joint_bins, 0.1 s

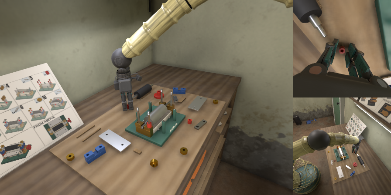R joints 116 19 19 71 -34 -51 -20, 918 -310 29, 0 -1 -100, -56 83 -1, 32. Torso joints 609. Base. Camera 519 302 464, 38 -79 -48, -91 -40 -5

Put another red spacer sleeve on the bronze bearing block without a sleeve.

128 128 128 128 128 128 128 0 128 128 128 128
